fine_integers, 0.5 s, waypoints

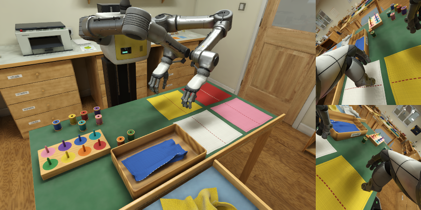R 404 35 870, 0 0 -100, 28 -96 1, 55, tips 13 15 134, 25 86 135, 6 86 135, -11 87 132. L 594 89 869, 0 -1 -100, -28 96 -1, 55, tips 13 -15 134, 25 -86 135, 7 -87 135, -11 -87 131. Base. Camera 1156 -494 1360, -69 47 -55, 55 84 4
40405,3459,87022,31043,4455,48,5475,1279,1536,13418,2506,8617,13523,618,8645,13493,-1132,8680,13157,59373,8909,86872,-4491,31060,-115,5517,1278,-1531,13416,2516,-8644,13515,666,-8690,13506,-1139,-8719,13139,0,0,0

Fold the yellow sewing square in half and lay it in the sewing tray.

33548,11737,82580,31430,242,-81,5499,1323,1508,13421,2505,8635,13524,616,8651,13490,-1131,8696,13159,54522,12008,82350,-180,31412,-59,5548,1321,-1500,13420,2515,-8662,13516,665,-8699,13504,-1137,-8737,13141,6,5,-1
